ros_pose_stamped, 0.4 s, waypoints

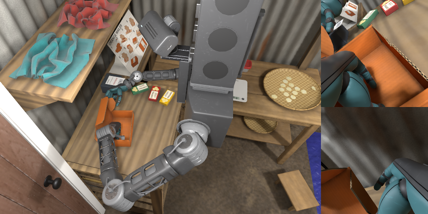R 522 -119 135, 3 94 -35, 100 -2 1, 37, tips 15 11 124, 15 83 125, 6 44 74, -10 40 66. L 453 23 27, 0 -1 -100, -12 99 -1, 20, tips 15 -22 124, 15 -71 125, 7 -43 74, -10 -40 66. Base. Camera 65 652 1216, 12 -59 -80, -98 -19 -2
right_pose: {position: {x: 0.5218, y: -0.1191, z: 0.1352}, orientation: {x: -0.585, y: -0.575, z: -0.412, w: 0.397}}
right_gripper: {position: 0.0373}
right_thumb: {thumb_x: 0.0150, thumb_y: 0.0111, thumb_z: 0.1243}
right_index: {index_x: 0.0153, index_y: 0.0830, index_z: 0.1252}
right_middle: {middle_x: 0.0063, middle_y: 0.0438, middle_z: 0.0738}
right_ring: {ring_x: -0.0100, ring_y: 0.0400, ring_z: 0.0661}
left_pose: {position: {x: 0.4526, y: 0.0231, z: 0.0275}, orientation: {x: -0.058, y: 0.998, z: -0.003, w: 0.002}}
left_gripper: {position: 0.0196}
left_thumb: {thumb_x: 0.0146, thumb_y: -0.0224, thumb_z: 0.1242}
left_index: {index_x: 0.0146, index_y: -0.0707, index_z: 0.1253}
left_middle: {middle_x: 0.0066, middle_y: -0.0434, middle_z: 0.0742}
left_ring: {ring_x: -0.0101, ring_y: -0.0398, ring_z: 0.0664}
base: {forward: 0.0000, left: 0.0000, turn_left: 0.000}

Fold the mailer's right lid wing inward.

right_pose: {position: {x: 0.5334, y: -0.0923, z: 0.1416}, orientation: {x: -0.634, y: -0.521, z: -0.446, w: 0.358}}
right_gripper: {position: 0.0374}
right_thumb: {thumb_x: 0.0149, thumb_y: 0.0113, thumb_z: 0.1243}
right_index: {index_x: 0.0156, index_y: 0.0827, index_z: 0.1253}
right_middle: {middle_x: 0.0063, middle_y: 0.0439, middle_z: 0.0737}
right_ring: {ring_x: -0.0100, ring_y: 0.0400, ring_z: 0.0662}
left_pose: {position: {x: 0.4485, y: 0.0243, z: 0.0153}, orientation: {x: -0.057, y: 0.998, z: -0.002, w: -0.001}}
left_gripper: {position: 0.0170}
left_thumb: {thumb_x: 0.0151, thumb_y: -0.0261, thumb_z: 0.1236}
left_index: {index_x: 0.0144, index_y: -0.0718, index_z: 0.1253}
left_middle: {middle_x: 0.0065, middle_y: -0.0434, middle_z: 0.0743}
left_ring: {ring_x: -0.0101, ring_y: -0.0398, ring_z: 0.0665}
